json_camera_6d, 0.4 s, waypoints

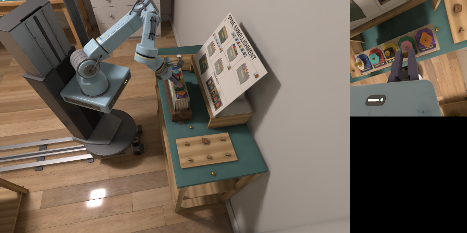R 3 -163 903, 61 44 66, 1 83 -56, 13. Base. Camera 1670, 4 -55 -83
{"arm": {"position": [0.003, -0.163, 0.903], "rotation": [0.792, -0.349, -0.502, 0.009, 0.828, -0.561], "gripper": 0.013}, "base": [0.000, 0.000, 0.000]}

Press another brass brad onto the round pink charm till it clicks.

{"arm": {"position": [0.015, -0.163, 0.904], "rotation": [0.792, -0.349, -0.501, 0.010, 0.828, -0.561], "gripper": 0.000}, "base": [0.000, 0.000, 0.001]}
